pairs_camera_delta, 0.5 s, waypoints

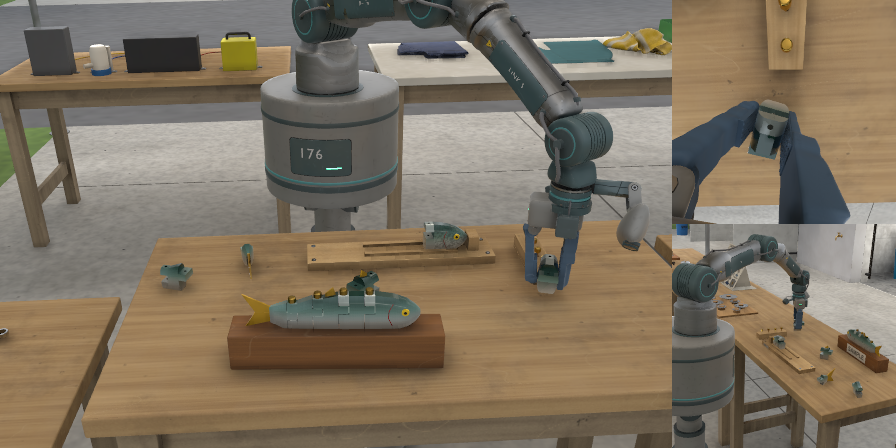R 374 93 1125, 1 90 44, 96 11 -26, 31. Base. Camera 631, -2 -90 -44

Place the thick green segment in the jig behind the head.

position x=-69 y=-48 z=+35 rotation rx=-0.4 ry=-26.8 rz=-13.5 grip=-6 | base forward=+0 left=+0 turn_left=+0.0
